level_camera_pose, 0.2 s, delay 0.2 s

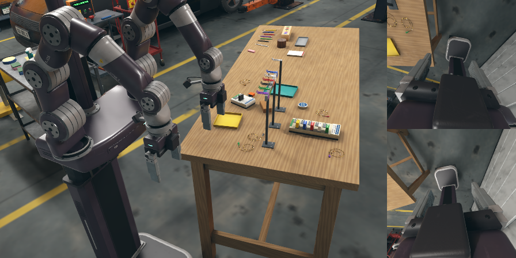R -135 626 743, 0 100 0, -50 0 -86, 94. L 13 661 1023, 0 100 0, -50 0 -86, 94. Base. Camera 978, -5 56 82, 100 9 0
R466657436500600500450500414094 L503665506500600500450500414094 B500500500

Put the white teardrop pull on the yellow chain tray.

B617496542
